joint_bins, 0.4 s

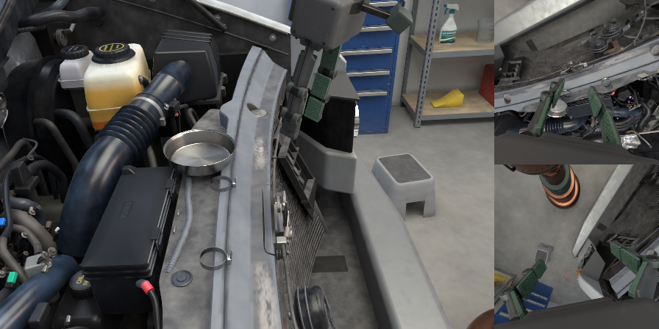R joints 130 32 -87 81 132 -91 74, 505 77 1418, 0 0 -100, 0 100 0, 138. L joints 106 48 104 82 81 87 82, 391 804 1287, 22 7 -97, -16 99 4, 57. Torso joints 550. Camera 20 1259 1575, 63 -57 -53, -70 -71 -6

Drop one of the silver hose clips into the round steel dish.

128 128 128 128 128 128 128 255 111 120 160 115 164 96 156 106 128
